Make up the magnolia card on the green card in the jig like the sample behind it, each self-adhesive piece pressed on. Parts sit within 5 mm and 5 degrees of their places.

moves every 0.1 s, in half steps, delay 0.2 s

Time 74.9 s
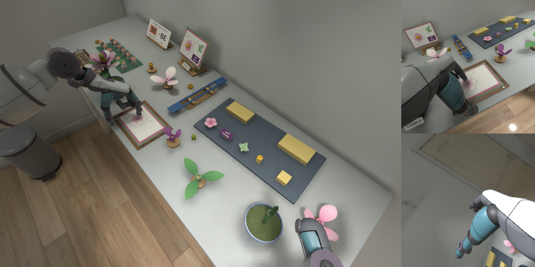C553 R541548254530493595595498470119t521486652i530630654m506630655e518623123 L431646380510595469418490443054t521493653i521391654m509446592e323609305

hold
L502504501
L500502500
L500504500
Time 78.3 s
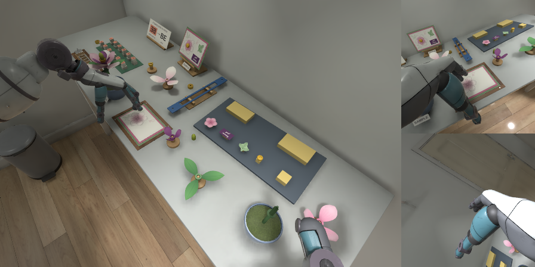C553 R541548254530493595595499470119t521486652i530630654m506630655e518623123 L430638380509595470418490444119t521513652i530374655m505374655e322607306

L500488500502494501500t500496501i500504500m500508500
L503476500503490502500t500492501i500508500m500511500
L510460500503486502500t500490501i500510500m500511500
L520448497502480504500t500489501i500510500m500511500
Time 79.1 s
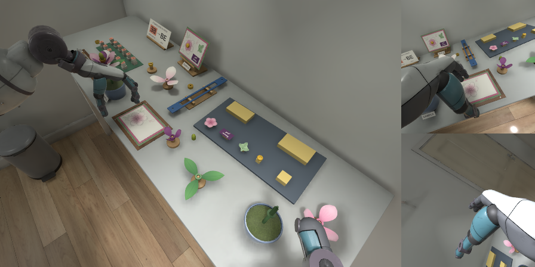C553 R541548254530493595595498470119t521486652i530630654m506630655e518623123 L436625380512596475432489428087t521497654i530389655m506390655e323600311

L585470495505466506500t500490500i500511500m500511500
L581478497505468506500t500491500i500505500m500505500e547432551
L570486496505472504500t500490500i500505500m500505500e545440543
L557492497505478504500t500501500i500502500m500501500e549474528
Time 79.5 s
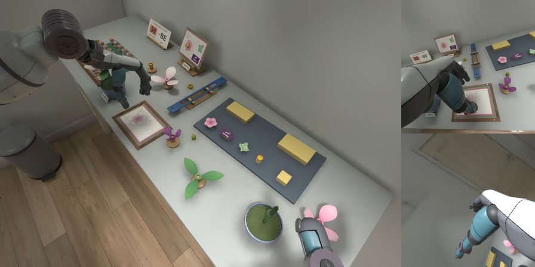C553 R541548254530493595595499470119t521486652i530630654m506630655e518623124 L453617379511598481452488413061t521485653i530403655m506404655e333586323

L551496498503480502500t501492499i500509499m500506499e562524513
L554500497503480502500t500500499i500502500m500501500e579560503
L562504496505478504500t500499500e590562501
L571504497505474506500t500490499i500505499m500502499
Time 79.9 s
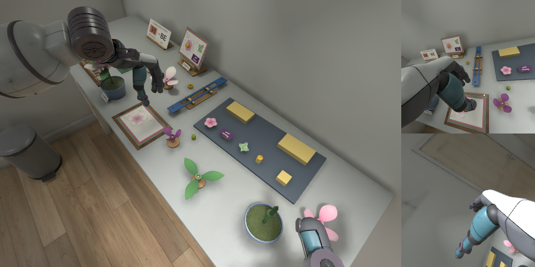C553 R541548254530493595595498470119t521486652i530630654m506630655e518623124 L464615379511598485467490406053t521481653i529407655m506407655e342584326

L578508498505470506500t500498500i500499500m500499500
L585514495505468506500
L591522494507466507500
L592528495507466507500
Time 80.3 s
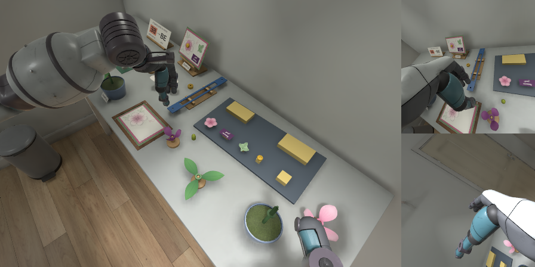C553 R541548254530493595595499470119t521486652i530630654m506630655e518623124 L480616379510599491489492401044t522473653i529410654m506408654e369598327

L588538495506466509500
L582546496507464510500
L574556494509466509500
L562562496507468507500
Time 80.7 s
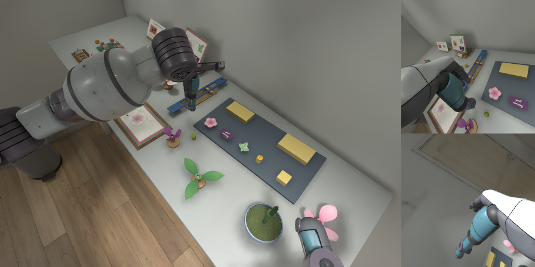C553 R541548254530493595595499470119t521486652i530630654m506630655e518623124 L499622378506600496515495401048t522476653i529407655m506407654e397603322

L544564497505472506500e573510471
L528558498505476504500
L514548498505482504500
L506534499502488504500
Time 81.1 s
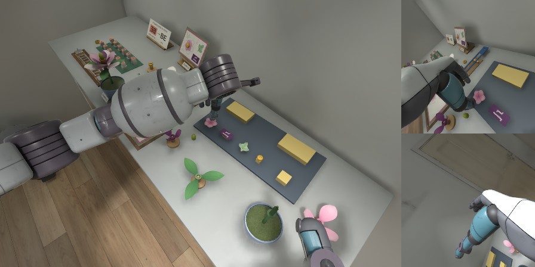C553 R541548254530493595595499470119t521486652i530630654m506630655e518623124 L511634378501600501536501407049t522476653i529407655m506407654e414606316

L503518500502494501500
L502508501
hold
hold
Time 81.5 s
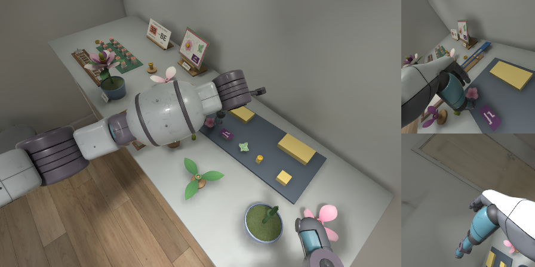C553 R541548254530493595595499470119t521486652i530630654m506630655e518623123 L513640378499600503544503410049t522476653i529407655m506407654e417607314

hold
L498510499
L498518499499498502500
L500524497
L501520498
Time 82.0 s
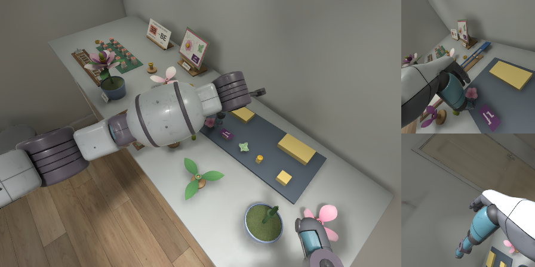C553 R541548254530493595595499470119t521486652i530630654m506630655e518623123 L512641378499600503544503410049t522476653i529407655m506407654e417608314

L501518498
L500512500
L500508500
hold
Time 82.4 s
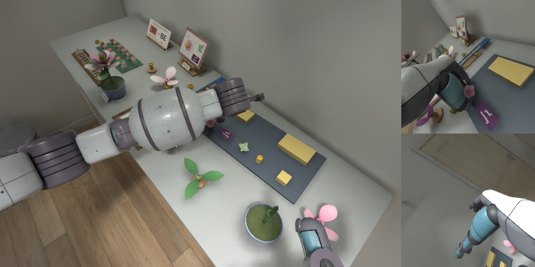C553 R541548254530493595595499470119t521486652i530630654m506630655e518623123 L513646378499600502544503410049t522476653i529407655m506407654e417609313

L500502500
Lt500499500i500502500m500502500
Lt500496500i500505500m500505500
hold
Lt500496500i500505500m500505500
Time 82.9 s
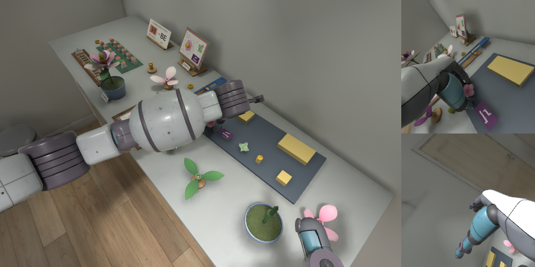C553 R541548254530493595595499470119t521486652i530630654m506630655e518623123 L513646378499600502544503410047t522476653i529408655m506408654e417609313

Lt500497500i500505500m500505500
Lt500497500
Lt500499500i500501500m500500499
Lt500498499i500501499
hold
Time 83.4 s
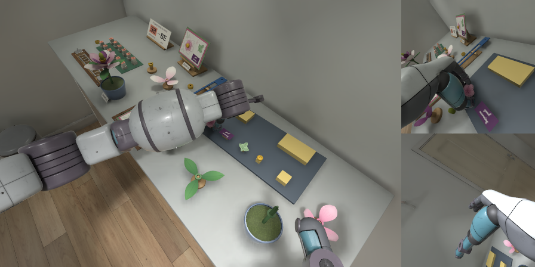C553 R541548254530493595595499470119t521486652i530630654m506630655e518623123 L512646378499600502544503410039t522472653i530413655m506413654e417609313

Lt500496499i500503499m500502500
Lt500497500m500503500
hold
Li500503500
hold
L500498500
hold
L500496500
hold
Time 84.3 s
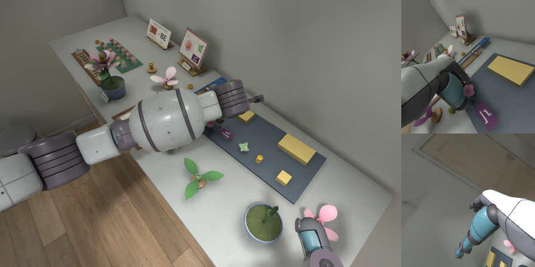C553 R541548254530493595595499470119t521486652i530630654m506630655e518623123 L512646378499600502544503410038t522472653i530414655m506414654e417609313

hold
L500498500
L500494500
L500488500
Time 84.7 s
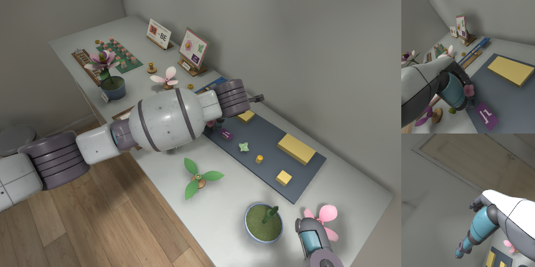C553 R541548254530493595595499470119t521486652i530630654m506630655e518623123 L512646378499600502544503410038t522472653i530414655m506414654e417609313

L500482500
L498476499500502500500
L490474500500508500500
L475474504500514500500
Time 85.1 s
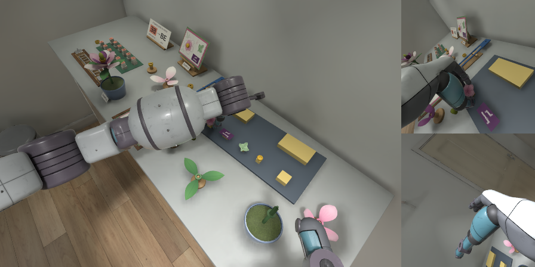C553 R541548254530493595595499470119t521486652i530630654m506630655e518623123 L512642378499600502544503410038t522472653i530414655m506414654e417608313

L451476506500520500500e429494530
L430478508497526500500
L412482513497532500500
L400488512498536499500
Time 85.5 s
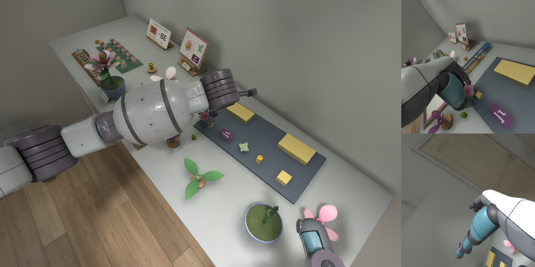C553 R541548254530493595595499470119t521486652i530630654m506630655e518623123 L503637379499600503531503405038t522472653i530414655m506414654e403607319

L395492512498538499500
L395494512498538499500e344460525
L395498512498538499500e344442520
L397502512497536500500
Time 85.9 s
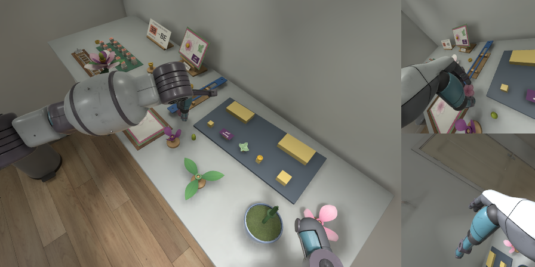C553 R541548254530493595595498470119t521486652i530630654m506630655e518623123 L482635381499600503504503400038t522472653i530414655m506414654e372603324

L410504511497532500500
L424506509498528499500
L431508509498526499500
L440508508498522499500
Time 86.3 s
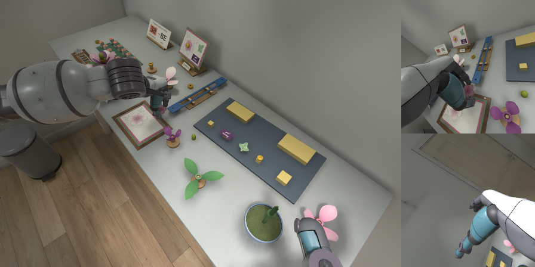C553 R541548254530493595595498470119t521486652i530630654m506630655e518623123 L463636383500600503480503402038t522472653i530414655m506414654e345588326

L448508507498518499500e441382509
L454510506498516499500e462352515
L455508507498516499500e482328514
L454514506497518500500e500326510
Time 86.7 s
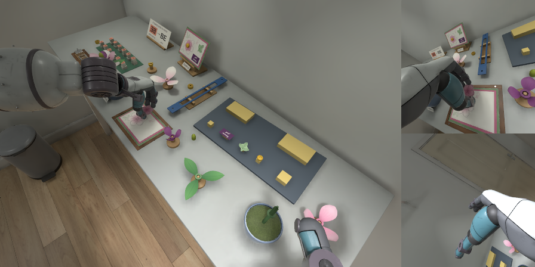C553 R541548254530493595595498470119t521486652i530630654m506630655e518623123 L451638385500600503465503406038t522472653i530414655m506414654e331563328

L451520506497518500500e509352501
L459524505498516499500
L474516506498510499500
hold
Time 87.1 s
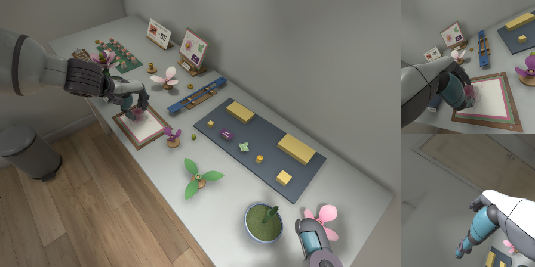C553 R541548254530493595595498470119t521486652i530630654m506630655e518623123 L443641386501600503453503412038t522472653i530414655m506414654e332533329

L496504502500502500500
hold
L500500500500500500500
L500502500
